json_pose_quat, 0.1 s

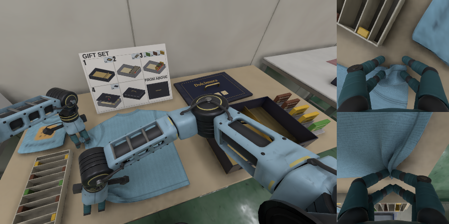R 312 172 19, 0 34 -94, -100 0 0, 0, tips 18 -13 125, 19 4 122, -19 5 123, -19 -5 123. L 570 245 18, -8 15 -99, 88 48 0, 34, tips 19 26 130, 19 -24 130, -19 -25 130, -19 24 130. Base. Head -17 46. Camera 130 -23 553, 66 -21 -72, -30 -95 0
{"right": {"position": [0.312, 0.172, 0.019], "rotation": [0.123, -0.695, 0.698, 0.121], "gripper": 0.000, "thumb": [0.018, -0.013, 0.125], "index": [0.019, 0.004, 0.122], "middle": [-0.019, 0.005, 0.123], "ring": [-0.019, -0.005, 0.123]}, "left": {"position": [0.570, 0.245, 0.018], "rotation": [0.073, -0.508, -0.857, -0.044], "gripper": 0.034, "thumb": [0.019, 0.026, 0.130], "index": [0.019, -0.024, 0.130], "middle": [-0.019, -0.025, 0.130], "ring": [-0.019, 0.024, 0.130]}, "base": [0.000, 0.000, 0.000], "head": [-0.303, 0.805]}

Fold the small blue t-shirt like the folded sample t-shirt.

{"right": {"position": [0.315, 0.172, 0.019], "rotation": [0.124, -0.695, 0.698, 0.121], "thumb": [0.018, -0.005, 0.124], "index": [0.019, -0.003, 0.121], "middle": [-0.019, -0.003, 0.121], "ring": [-0.019, 0.003, 0.121]}, "left": {"position": [0.569, 0.245, 0.016], "rotation": [0.075, -0.507, -0.857, -0.044], "gripper": 0.037, "thumb": [0.019, 0.025, 0.131], "index": [0.019, -0.024, 0.131], "middle": [-0.019, -0.024, 0.131], "ring": [-0.019, 0.024, 0.131]}}
